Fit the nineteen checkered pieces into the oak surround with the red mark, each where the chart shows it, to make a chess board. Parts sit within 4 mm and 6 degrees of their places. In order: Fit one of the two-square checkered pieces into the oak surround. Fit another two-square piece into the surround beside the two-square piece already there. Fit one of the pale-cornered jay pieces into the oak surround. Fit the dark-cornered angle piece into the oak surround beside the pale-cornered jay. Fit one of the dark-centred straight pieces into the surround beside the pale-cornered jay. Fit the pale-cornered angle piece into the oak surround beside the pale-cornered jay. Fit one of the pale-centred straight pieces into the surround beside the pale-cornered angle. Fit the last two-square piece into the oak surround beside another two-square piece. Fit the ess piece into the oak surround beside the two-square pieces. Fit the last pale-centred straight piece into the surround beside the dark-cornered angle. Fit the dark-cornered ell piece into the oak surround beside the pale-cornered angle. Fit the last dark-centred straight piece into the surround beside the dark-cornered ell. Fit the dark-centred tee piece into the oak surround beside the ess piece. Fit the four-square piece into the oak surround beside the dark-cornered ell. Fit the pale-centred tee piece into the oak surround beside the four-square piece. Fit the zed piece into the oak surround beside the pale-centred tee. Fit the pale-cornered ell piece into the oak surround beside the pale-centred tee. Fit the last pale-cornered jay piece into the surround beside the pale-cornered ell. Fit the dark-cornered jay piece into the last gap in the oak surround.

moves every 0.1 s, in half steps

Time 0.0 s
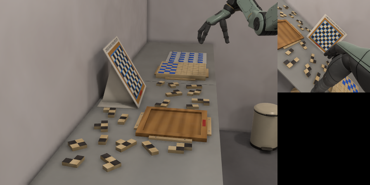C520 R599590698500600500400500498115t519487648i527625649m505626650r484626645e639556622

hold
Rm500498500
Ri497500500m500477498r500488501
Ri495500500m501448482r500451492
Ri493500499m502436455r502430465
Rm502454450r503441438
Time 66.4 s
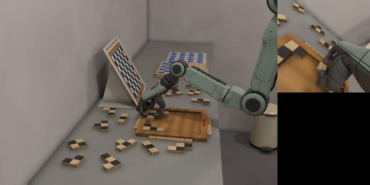C520 R514660610501600501401501516014t522533630i523577631m508554576r486551568e617626571

hold
Rt500496500i499505500m500499506r500498505
Rt500497499i499505499m500499507r500497508
Rm500500507r500497508
Rm500500507r500499507
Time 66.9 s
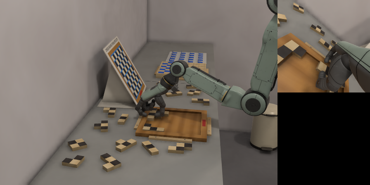C520 R514660610502600501401501516020t522529629i523583630m508553582r486548575e617626571

Rm500500506
Rm500499505
R500498500
Rm500500501r500500501
R500496500
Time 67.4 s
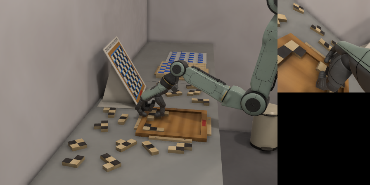C520 R514660610502600501401501516020t522529628i523583630m508552589r486548579e617626571

R498486499
R493476500
R474466500501502503500
R452460500
R423470500501502503500
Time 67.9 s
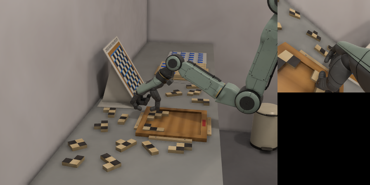C520 R508653610500600502402500517020t522529628i523583630m508552589r486548580e611624574

R402490500498502503500
R399508501499502504500
R409520500499502504500
R436522499499502504500
R462520499
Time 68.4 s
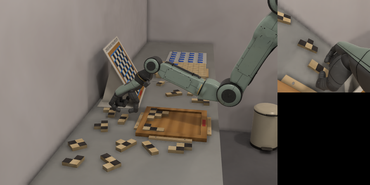C520 R483656610498600500402498519020t522529628i523583630m508552589r486548580e593619579

R486512500
R497504501
hold
hold
R500512500501502503500
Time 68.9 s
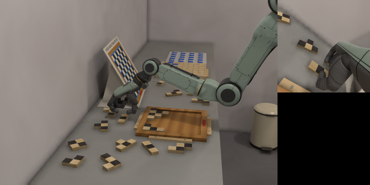C520 R482657610497600501402497520020t522529628i523583630m508552589r486548580e593618579

R500522500
R503524499
R500520500t500502500i500499500
R500516500
R500510500t500506498i501494498m500500498r500501497
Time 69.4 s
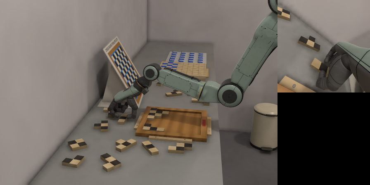C520 R482662610496600501402496520018t522531628i523582630m508552589r486548580e594619578

Rt499500500i500499500m500500501r500501500
R500502500t500503499i500496499m500500499r500500499
Rt500498501i500500501m500500501r500499502
Rt500502501i500496501
Rt500503501i500496501r500500501
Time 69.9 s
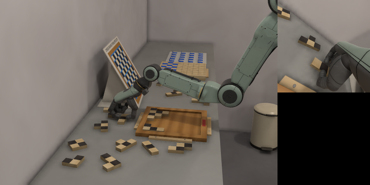C520 R482663610496600501402496520013t522533629i523578630m508552589r486548580e594619578

Ri500496500
Rt500500499i500499500
Rt501505497i501494497m500500498r500500498
Rt501511495i502489494m500500496r500500496
Rt502515494i503486493
Rt501514494m500500496r500500496
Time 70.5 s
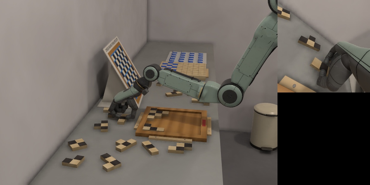C520 R482663610496600501402496520012t522534629i524577631m508552586r486548576e594619578

Rt501515494i503485493m500500496r500500497
R500500500m500500496r500500497
R500494500m500500496r500501497
R500490500
R500482500m500500496r500501497
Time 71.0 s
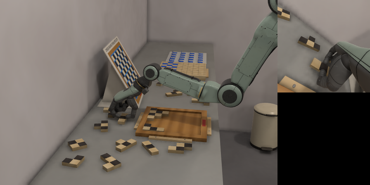C520 R482662610496600501402496520012t522534629i525576631m508552580r486549572e594619578

R500476500
R500478500m500501497r500501497
R500484500
R500490500
Rr500501499
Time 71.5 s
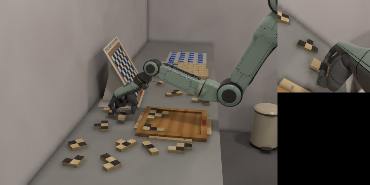C520 R482657610496600501402496520012t522534630i525576631m508553576r486550568e593619578

hold
hold
R508490503498506499500
R517480506498516499500
R535476513500530500500
R551476517500544500500
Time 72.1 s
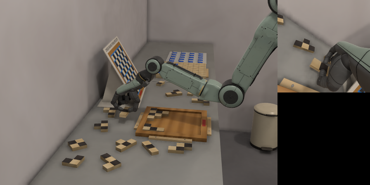C520 R486653612496600501405496532012t522534630i525576631m508553576r486551567e596620577

R562484519498554499500
R568496523499560497500
R569502526499562497500
R569502526499562497500
R570500524499564497500t502516492m500501500
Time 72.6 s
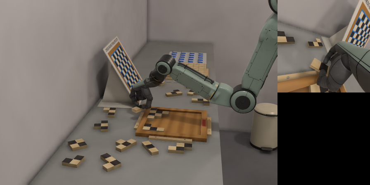C520 R504652618497600501437498578012t522534630i525576631m508553576r486551567e606623572

R572500525499564497500
R572500525499562497500
R569500526499562497500
R570502524499562497500
R566502524499560497500
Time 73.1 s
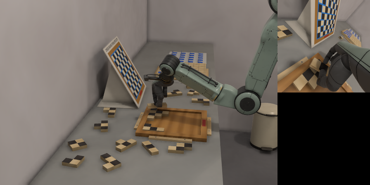C520 R524651625498600501492499600012t523534629i525576631m508554576r486551567e609624571

R555508519499550497500
R541516515499536497500
R525520509501522498500
R511520505501510498500
hold
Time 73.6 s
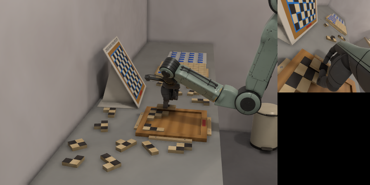C520 R533655628498600501522499598012t523534629i525576631m508554576r486551567e610624571

hold
R500500500
hold
hold
R500502500500498500500
R500506500502496501500
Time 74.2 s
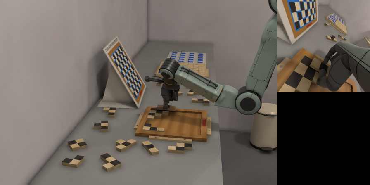C520 R533656628498600502521499598012t523534629i525576631m508554576r486551567e610624571

hold
hold
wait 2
R501502498
hold
R500506500
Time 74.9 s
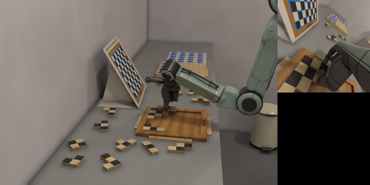C520 R534657628498600502520498598012t523534629i525576631m508554576r486551567e611625571

R500510500
R500512500
R500512500
R497508501499500502500
hold
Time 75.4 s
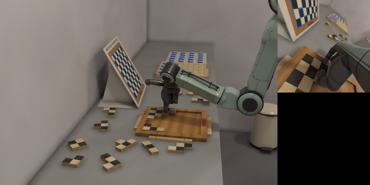C520 R533660628498600502520499598012t523534629i525576631m508554576r486551567e612625570

R497500501
R497500501
hold
hold
Rt501508497i500492497
R499500502t501500500i500499500
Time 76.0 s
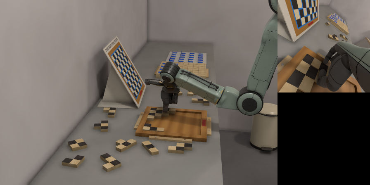C520 R533660628497600502520499598013t522534630i524576631m508554576r486551567e611625571

Rt500499500i500501500
hold
Rt500498500i500502500
Rt500497500i500504500m500499504r500499503
Rt500496499i499506499m500498508r500498507
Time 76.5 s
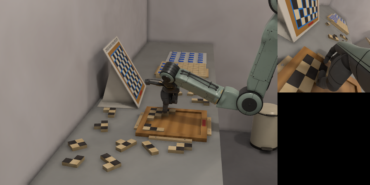C520 R533660629497600502520499598016t523532630i524579631m508554577r486551568e611625571

Rt500498499m500498509r500497508
Rm500500507r500498508
Rm500500505
Rm500500504r500500503
hold
